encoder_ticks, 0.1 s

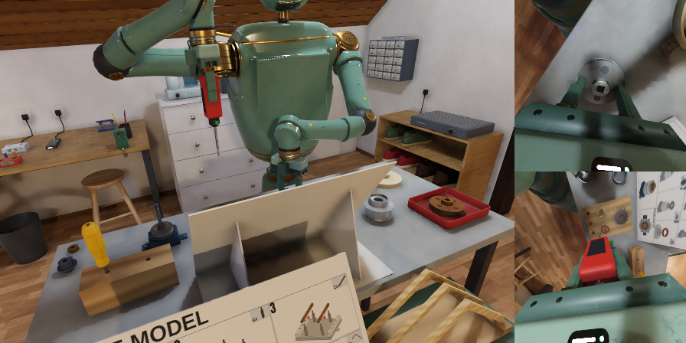R joints 112 81 -73 135 -120 143 -87, 283 -331 377, 1 0 -100, 100 0 1, 42. L joints 48 -5 -85 93 86 -124 75, 278 -104 36, 0 0 -100, 86 51 0, 55. Torso joints 381. Base. Camera 1035 -496 516, -85 31 -43, 38 92 -6
3318,2968,1217,3583,679,3678,1054,42,2596,1988,1086,3101,3026,642,2900,55,381,0,0,2048

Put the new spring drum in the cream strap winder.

3319,2967,1217,3582,679,3680,1053,32,2595,1989,1086,3102,3025,643,2894,15,381,0,0,2048
